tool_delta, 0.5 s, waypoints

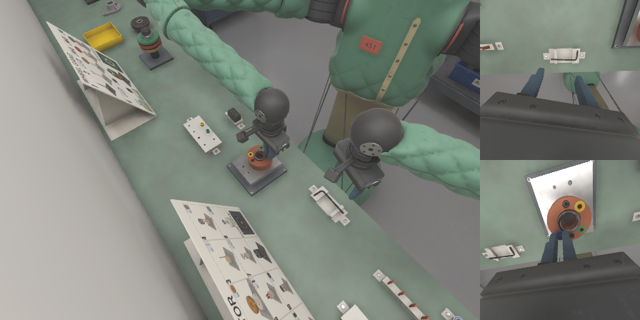R 40 717 461, 0 100 0, -59 0 81, 11. L 218 632 308, 0 100 0, -36 0 93, 60. Base. Camera 809, -6 85 52, 100 7 0

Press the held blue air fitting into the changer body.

R500500514500500500489 L500500500 B500500500
